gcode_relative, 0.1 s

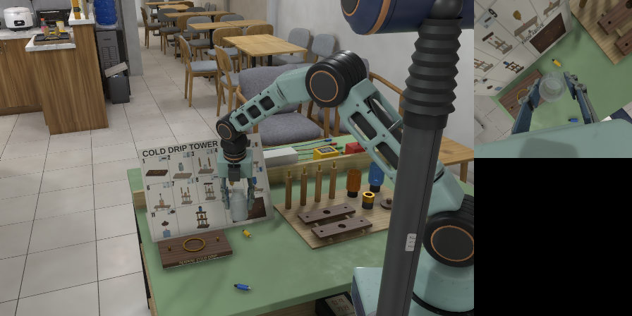R 448 436 153, 25 -2 -97, -5 -100 0, 55. Base. Camera -659 359 805, 91 6 -41, 6 -100 -2

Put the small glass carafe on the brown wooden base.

G91 G1 X-6.8 Y21.8 Z-4.2 A0.0 B0.0 C0.0 S46.7
